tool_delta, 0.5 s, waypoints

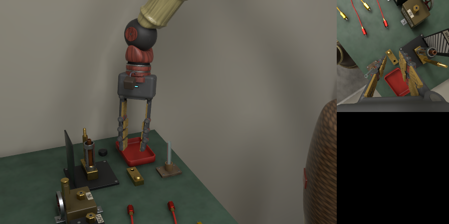R -84 539 987, -7 97 -24, -99 -3 14, 38. Camera 654, 1 42 91, 100 -1 0

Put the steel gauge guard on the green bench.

R516537461480524556500
